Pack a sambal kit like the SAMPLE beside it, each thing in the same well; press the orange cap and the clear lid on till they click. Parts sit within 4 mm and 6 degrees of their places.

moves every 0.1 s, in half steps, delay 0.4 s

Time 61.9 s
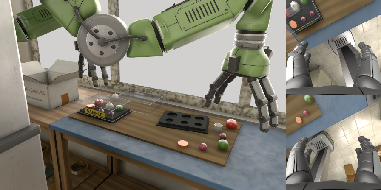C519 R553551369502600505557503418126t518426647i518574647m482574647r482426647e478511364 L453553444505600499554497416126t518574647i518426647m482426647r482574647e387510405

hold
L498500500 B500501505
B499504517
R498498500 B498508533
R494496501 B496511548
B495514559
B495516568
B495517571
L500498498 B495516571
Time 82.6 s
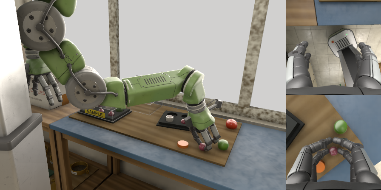C519 R555603422536592515537501407000t518491642i518506641m482518646r482481646e460543386 L405573448505600501584497446126t518574647i518426647m482426647r482574647e361530385

R502452536500496500500
R507458562500490498500
R508480580500484500500
R509492590500482500500
R510496591500484500500
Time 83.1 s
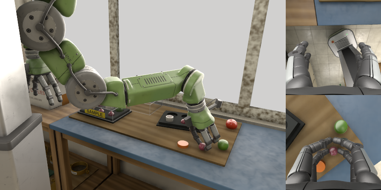C519 R555602423536592515538501407000t518491643i518506642m482518646r482481646e461542386 L405573448505600501584497446126t518574647i518426647m482426647r482574647e361530385

R508498592500484500500
R507498590502482500500
R507502588502482500500
R506504578502486500500e536502538 Le500498500
R503502548502492500500
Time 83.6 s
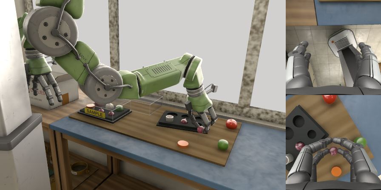C519 R557596444534592518549499413000t518491643i518506642m482518646r482481646e471541391 L405573448505600501584497446126t518574647i518426647m482426647r482574647e361530385

hold
hold
hold
hold
hold
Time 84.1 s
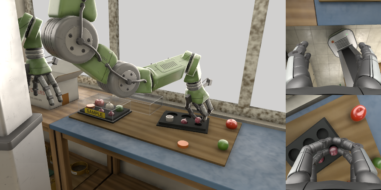C519 R559597465531592523559500420000t518491643i518506642m482518646r482481646e480541401 L405573448505600501584497446126t518574647i518426647m482426647r482574647e361530385

hold
hold
hold
hold
R504504500499500506500
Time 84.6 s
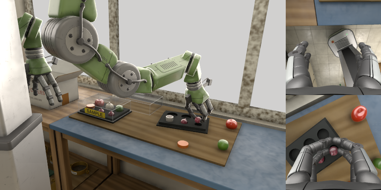C519 R559597465531592523560500420000t518491643i518506642m482518646r482481646e480541401 L405573448505600501584497446126t518574647i518426647m482426647r482574647e361530385

R508510499499500510500
R506510499501500508500
R502510498
R500504498
R498502498
Rt500497501i500503501m500489495r500511496
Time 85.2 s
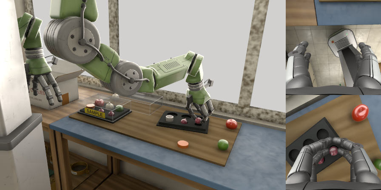C519 R560598465528593523560502420000t518491643i518506642m482518646r482481646e482540402 L405573448505600501584497446126t518574647i518426647m482426647r482574647e361530385

Rt500490503i500512504m500499499r500501499
Rt500485504i500518505m500506500r500495501
Rt500487503i500516504m500507501r500494501
Rt500493501m500507500r500494501
Rm500503500r500497500
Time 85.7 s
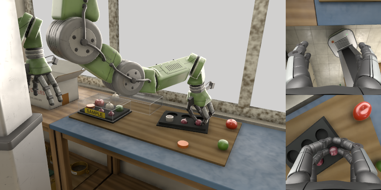C519 R560600465526594523560503420000t518491643i518506642m482518646r482481646e483540403 L405573448505600501584497446126t518574647i518426647m482426647r482574647e361530385

Rr500499500
hold
hold
hold
R514472499t500494500i500506500m500505500r500495500
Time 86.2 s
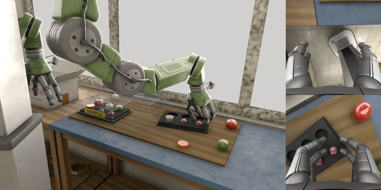C519 R560600465526594523560503420033t518476647i518524647m482526647r482475647e483540402 L405573448505600501584497446126t518574647i518426647m482426647r482574647e361530385

R532450497t500489500i500512500m500510500r500489500
R556452496502500496500t500490500m500510500
R574474496501500492500i500507500
R586490495501500492500
R590494497503500492500r500499500
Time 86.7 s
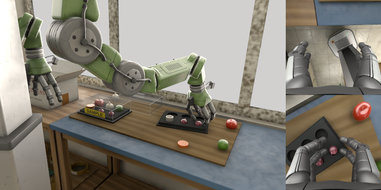C519 R561599465526594523560503420035t518474647i518525647m482526647r482474647e484539403 L405573448505600501584497446126t518574647i518426647m482426647r482574647e361530385

R590496495503500492500
R582498495503500492500
R550496497
hold
R498498498
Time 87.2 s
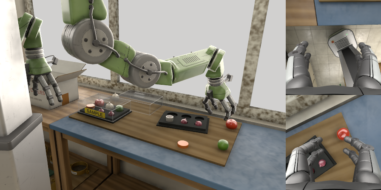C519 R581592464531592525560501420055t518464646i518536647m482536647r482464647e496535408 L405573448505600501584497446126t518574647i518426647m482426647r482574647e361530385

hold
R498504500
R504532504
R509556505t500503500i500497500m500497500r500503500
R507546505t500508500i500491500m500492500r500509500
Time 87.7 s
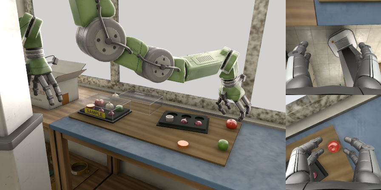C519 R593592464534590526560500420055t518464646i518536647m482536647r482464647e504532410 L405573448505600501584497446126t518574647i518426647m482426647r482574647e360530385

R502522502t500512500i500488500m500488500r500512500
R498504500t500508500i500492500m500492500r500508500
Rt500503499i500495499m500495499r500505499
Rt500503498i500492497m500490497r500510497
Rt500506497i500488495m500485495r500515495
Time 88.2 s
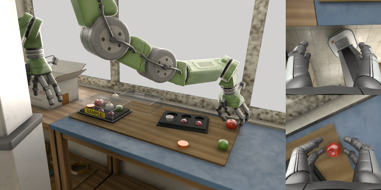C519 R594601465534591526560500420050t518467647i518533647m482533647r482467647e506532411 L405573448505600501584497446126t518574647i518426647m482426647r482574647e361530385

Rt500506498i500490497m500485496
hold
Ri500499500
hold
hold
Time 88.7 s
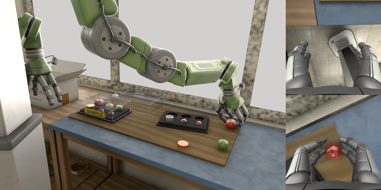C519 R594602465534590526560500420026t518478645i518519644m482528646r482473646e506532411 L405573448505600501584497446126t518574647i518426647m482426647r482574647e361530385

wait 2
R484468504
R467442512
R442446522500494498500
R421468530500488500500
R409484536500486500500
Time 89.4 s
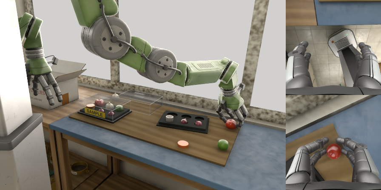C519 R594601465534590526560500420017t518482644i518515643m482528646r482474646e506532411 L405573448505600501584497446126t518574647i518426647m482426647r482574647e361530385

R407492536500488500500
R407498536500488500500
R407498536500488500500
R407498536500488502500
R407498536502488502500
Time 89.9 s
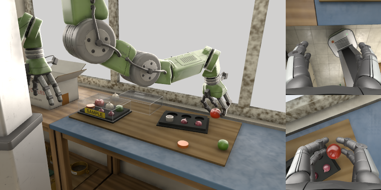C519 R576592473533590528566499425017t518482644i518515643m482528646r482474646e495535409 L405573448505600501584497446126t518574647i518426647m482426647r482574647e361530385

R407498536502488502500
R409500536500488500500
R417510533500488500500
R427520528500490502500
R455516515500494502500
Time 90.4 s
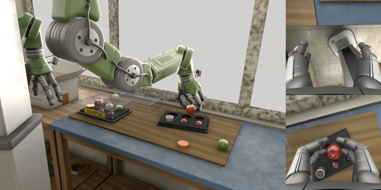C519 R551592483530590532573500432017t518482644i518515643m482528646r482474646e482538406 L405573448505600501584497446126t518574647i518426647m482426647r482574647e361530385

R484504504
hold
hold
hold
hold
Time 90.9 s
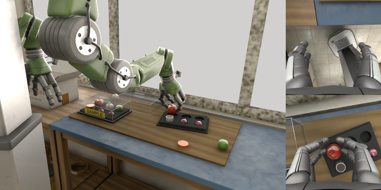C519 R534595490527590533578499438017t518482644i518515643m482528646r482474646e475540404 L405573448505600501584497446126t518574647i518426647m482426647r482574647e361530385

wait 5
R500504500
R500512500
R500518500t500496501i500504501m500491498r500508498
R498518500t500490503i500513503m500499500r500499500
R498512498t500486503i500518504m500505501r500493501
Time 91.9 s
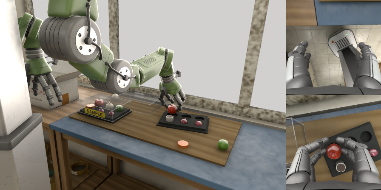C519 R534596490527590533578500438017t518482644i518515643m482528646r482474646e475540404 L405573448505600501584497446126t518574647i518426647m482426647r482574647e361530385

R498504498t500489502i500515503m500506501r500493501
R500500498i500509501m500506500r500494500
Rm500503500r500497500e498510498
Rt500499500r500499500
hold
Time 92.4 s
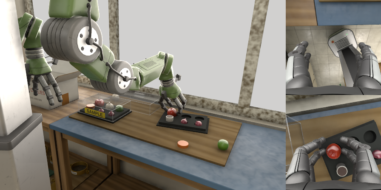C519 R534600490527590533578500438042t518470647i518528646m482530647r482470647e475540405 L405573448505600501584497446126t518574647i518426647m482426647r482574647e361530385

hold
R490462505
R479428512t500501500i500499500m500499500r500501500
R468418519500498500500r500502500
R459432526500492500500
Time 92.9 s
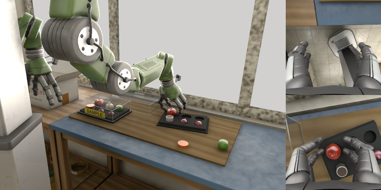C519 R535600490527590533578500438051t518466647i518534647m482534647r482466647e475541405 L405573448505600501584497446126t518574647i518426647m482426647r482574647e361530385

R449454536500480500500r500501500
R446472540500468500500
R438488543500464502500
R434494545500462502500
R431498548502462500500
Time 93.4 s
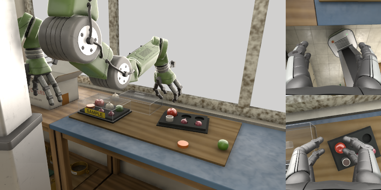C519 R527584495526590535581500441050t518467647i518533647m482534647r482467647e474538406 L405573448505600501584497446126t518574647i518426647m482426647r482574647e361530385

R431498550502462500500
R431498548500462502500
R433496549500462502500
R433498549502462500500
R431500550502462500500
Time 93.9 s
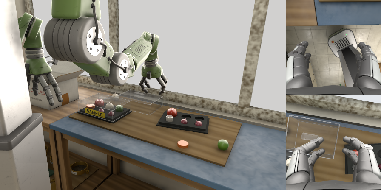C519 R510582508513590541596499471050t518467647i518533647m482534647r482467647e473536411 L405573448505600501584497446126t518574647i518426647m482426647r482574647e361530385

R431498550502462502500
R431496548500462502500
R431496548500464500500
R433498549502464500500
R433498549502462502500
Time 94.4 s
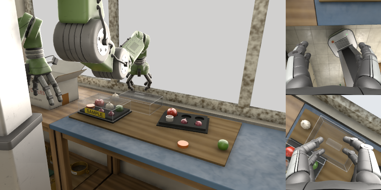C519 R492582522498590543600499506050t518467647i518533647m482534647r482467647e472534419 L405573448505600501584497446126t518574647i518426647m482426647r482574647e360530385

R433498547500462502500
R436504545500462500500
R444514542502464500500
R455538533502474500500
R466556522502486502500
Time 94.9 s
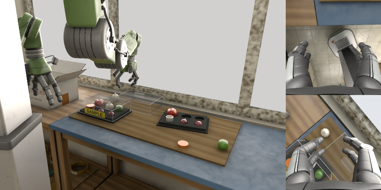C519 R473582535483590540592500539050t518467647i518533647m482534647r482467647e471529432 L405573448505600501584497446126t518574647i518426647m482426647r482574647e360530385

R481544508
R496516500
hold
R502498496500500500500
hold
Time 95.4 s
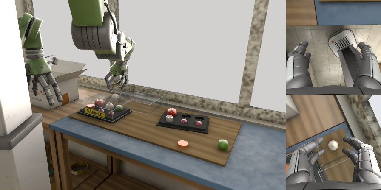C519 R460591544474590535580500560050t518467647i518533647m482534647r482467647e469524446 L405573448505600501584497446126t518574647i518426647m482426647r482574647e360530385

R500506500
R492538505
R485566510t500503500i500497500m500497500r500503500
R487556507t500509500i500491500m500491500r500509500
R494528503t500513500i500488500m500487500r500512500
